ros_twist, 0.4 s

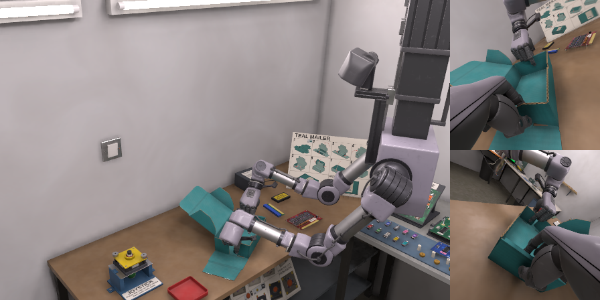R 562 -119 44, 3 8 -100, 8 99 8, 0, tips 14 40 121, 21 57 123, 5 45 60, -12 43 56, -28 40 51. L 561 98 31, -6 -22 -97, -42 89 -18, 0, tips 14 -39 123, 20 -48 125, 5 -45 63, -12 -43 56, -28 -40 51. Base. Camera 149 1513 1119, 29 -87 -40, -95 -32 2

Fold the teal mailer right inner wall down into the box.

right_twist: {linear: {x: 0.010, y: -0.002, z: 0.048}, angular: {x: 0.23, y: -0.01, z: 0.01}}
right_gripper: {position: 0.001}
right_thumb: {thumb_x: -0.006, thumb_y: -0.049, thumb_z: 0.020}
right_index: {index_x: 0.005, index_y: 0.056, index_z: 0.027}
right_middle: {middle_x: 0.000, middle_y: 0.000, middle_z: -0.007}
right_ring: {ring_x: 0.000, ring_y: 0.000, ring_z: 0.000}
right_little: {little_x: 0.000, little_y: 0.000, little_z: 0.000}
left_twist: {linear: {x: 0.001, y: 0.000, z: 0.002}, angular: {x: 0.00, y: 0.01, z: -0.01}}
left_gripper: {position: 0.000}
left_thumb: {thumb_x: -0.025, thumb_y: 0.070, thumb_z: 0.032}
left_index: {index_x: 0.005, index_y: -0.074, index_z: 0.042}
left_middle: {middle_x: 0.000, middle_y: 0.000, middle_z: 0.000}
left_ring: {ring_x: 0.000, ring_y: 0.000, ring_z: 0.000}
left_little: {little_x: 0.000, little_y: 0.000, little_z: 0.000}
cmd_vel: {linear: {x: 0.000, y: 0.000}, angular: {z: 0.000}}
